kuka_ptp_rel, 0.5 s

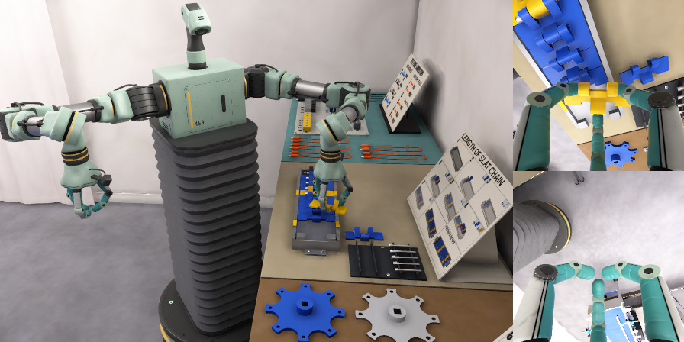R joints 117 80 -105 109 -125 123 -107, 387 -464 213, 0 0 -100, 6 -100 0, 12, tips 0 -14 132, 12 7 132, -12 7 133. L joints 86 38 -89 97 -128 108 88, 517 198 99, 0 1 -100, 45 89 0, 56, tips 0 38 146, 34 -19 146, -27 -16 145. Torso joints 397. Base. Camera 1445 -520 807, -79 41 -45, 47 88 -4

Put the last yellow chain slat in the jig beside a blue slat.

R: PTP_REL {A1 0.05, A2 0.00, A3 0.03, A4 0.15, A5 -0.02, A6 0.08, A7 0.11}
R: GRIP(12.1)
L: PTP_REL {A1 -3.57, A2 -2.81, A3 1.55, A4 -0.46, A5 -3.01, A6 -0.23, A7 13.18}
L: GRIP(41.0)
L: SET_middle({middle_x -2.4, middle_y 0.0, middle_z 0.9})
